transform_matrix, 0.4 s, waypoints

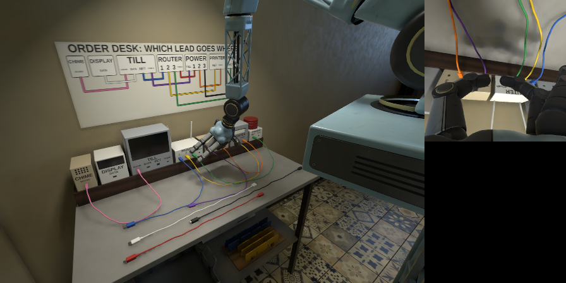R 709 -73 937, 48 -1 -88, 3 100 1, 17, tips 0 -21 158, 30 126 156, 0 19 160, -30 125 156. Base. Camera 67 530 1366, 68 -62 -40, -68 -73 -2
matrix: -0.875 0.032 0.483 0.709 0.033 0.999 -0.006 -0.073 -0.483 0.011 -0.876 0.937; gripper: 0.017; thumb: 0.000 -0.021 0.158; index: 0.030 0.126 0.156; middle: 0.000 0.019 0.160; ring: -0.030 0.125 0.156
base: 0.000 0.000 0.000

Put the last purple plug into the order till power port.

matrix: -0.796 -0.435 0.420 0.664 -0.371 0.900 0.230 0.007 -0.478 0.027 -0.878 0.937; gripper: 0.018; index: 0.030 0.125 0.157
